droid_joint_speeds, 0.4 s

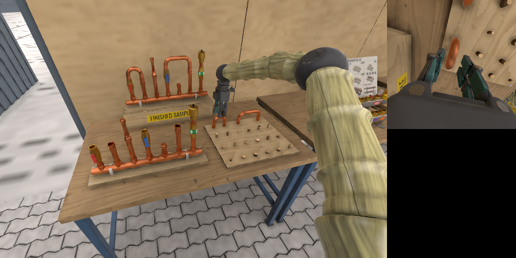R joints 113 29 36 60 -48 -68 -80, 960 -387 107, 1 1 -100, -100 -3 -1, 39. Torso joints 601. Base. Head -14 37. Camera 134 -22 652, 78 -19 -60, -24 -97 0

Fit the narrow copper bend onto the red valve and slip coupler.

[-0.08, 0.01, 0.03, -0.01, -0.04, 0.06, 0.01, 0.65, -0.001, 0.000, 0.000, 0.000, 0.00, 0.00]
